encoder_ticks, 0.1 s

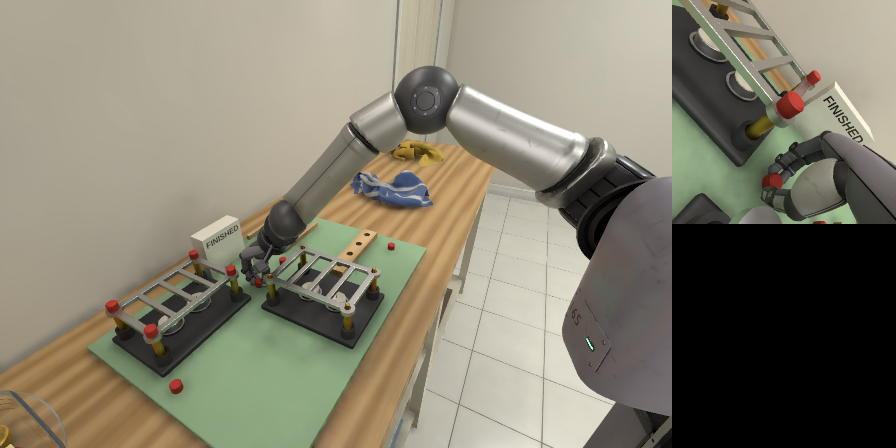R joints 120 6 9 79 -78 -19 84, 636 -167 34, -1 0 -100, 95 -30 -1, 11, tips 12 26 104, 20 50 105, 6 50 105, -9 34 50. Torso joints 779. Base. Camera 329 312 497, 22 -83 -51, -97 -25 -2
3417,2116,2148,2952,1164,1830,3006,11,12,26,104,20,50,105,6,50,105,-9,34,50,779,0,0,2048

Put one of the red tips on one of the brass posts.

3510,2198,2192,3019,1188,1809,2858,0,13,37,102,19,45,104,5,45,103,-9,35,48,780,0,0,2048
